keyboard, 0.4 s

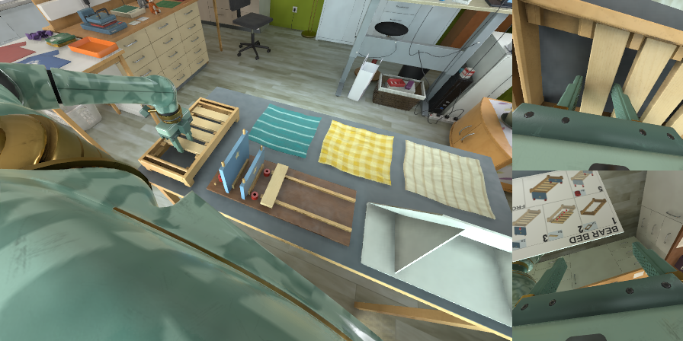R 605 159 20, 10 94 -32, 93 -20 -31, 110. L -259 493 448, -1 100 1, 40 -1 92, 49. Base. Head 37 56. Camera 544, 0 83 56, 100 0 0

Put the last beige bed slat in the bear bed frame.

L> r1 s1 z5
